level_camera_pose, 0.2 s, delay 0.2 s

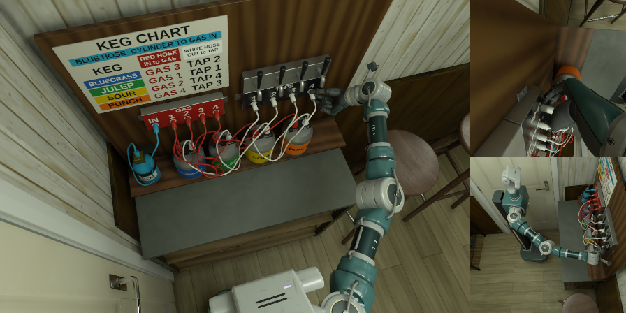R 279 935 679, -91 21 36, 25 97 6, 16, tips 14 30 124, 24 61 125, 6 62 125, -10 43 56, -22 41 51. Base. Camera 2057, 0 91 42, 100 0 0
R570734420409521536525597506016t500500500i500500500m500500500r500500500l500500500 B500500500

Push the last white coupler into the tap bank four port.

R570734419409521536525597506020t500498500i500504501m500501500r500499500l501499501
